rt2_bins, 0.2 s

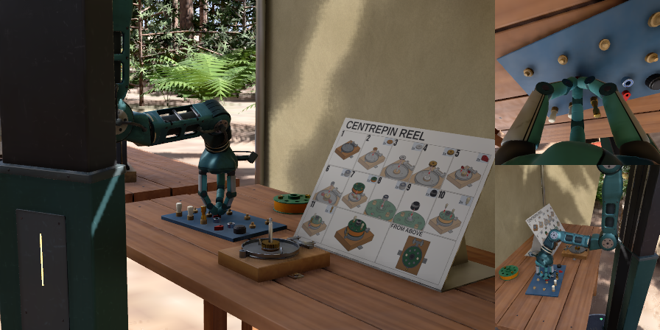R 356 -86 35, 1 0 -100, -95 -32 -1, 0, tips 0 -8 153, 6 4 153, -6 4 153. Base. Camera -1225 -934 477, 88 43 -18, 44 -90 1

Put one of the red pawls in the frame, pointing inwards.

0 128 127 128 127 129 151 255 128 128 128 128 128 128 127 129 128 128 128 128
